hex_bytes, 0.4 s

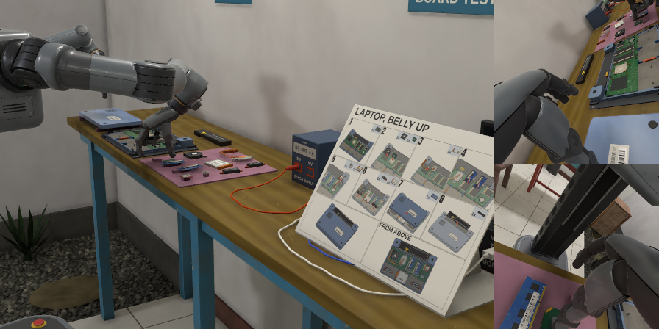R -265 459 1736, -7 100 -2, -97 -7 -25, 51, tips 17 -2 124, 27 87 122, 6 44 75, -13 40 67. L -469 367 2240, 24 97 -11, -87 26 42, 96, tips 17 13 122, 29 -106 123, 6 -107 125, -18 -107 121. Base. Camera 490, 0 27 96, 100 0 0

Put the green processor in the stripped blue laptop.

7E86D381E854817818A1980384F79D7F378A79A800800800800800800800800800800800800000800800800800800800800800800800800800800800800
